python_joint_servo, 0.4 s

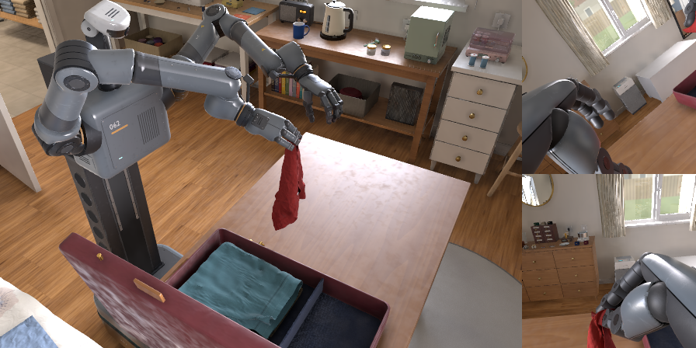R joints 145 33 -120 90 -100 31 -46, 596 164 408, 34 62 -70, 94 -28 20, 0, tips 15 43 122, 24 50 125, 6 50 126, -13 48 121. L joints 51 122 -49 127 95 -23 30, 564 362 359, 34 -16 -93, -92 14 -36, 60, tips 17 -8 124, 27 -85 125, 6 -85 125, -16 -85 121. Torso joints 608. Base. Camera 1116 -671 1054, -48 62 -62, 80 60 -2
right.servo_j([2.529, 0.576, -2.090, 1.573, -1.740, 0.545, -0.797])
right.gripper.move(0.000)
right.move_thumb(0.015, 0.043, 0.122)
right.move_index(0.024, 0.050, 0.125)
right.move_middle(0.006, 0.050, 0.126)
right.move_ring(-0.013, 0.048, 0.121)
left.servo_j([0.893, 2.125, -0.859, 2.210, 1.653, -0.403, 0.523])
left.gripper.move(0.060)
left.move_thumb(0.017, -0.008, 0.124)
left.move_index(0.027, -0.085, 0.125)
left.move_middle(0.006, -0.085, 0.125)
left.move_ring(-0.016, -0.085, 0.121)
torso.move(0.608)
base.move(0.000, 0.000, 0.000)

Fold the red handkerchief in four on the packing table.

right.servo_j([2.540, 0.579, -2.069, 1.534, -1.661, 0.587, -0.915])
right.move_thumb(0.021, 0.074, 0.106)
right.move_index(0.022, 0.029, 0.114)
right.move_middle(0.006, 0.037, 0.119)
right.move_ring(-0.012, 0.049, 0.121)
left.servo_j([0.964, 2.237, -1.003, 2.248, 2.004, -0.340, 0.311])
left.move_thumb(0.017, -0.008, 0.123)
left.move_middle(0.006, -0.086, 0.124)
left.move_ring(-0.016, -0.086, 0.121)
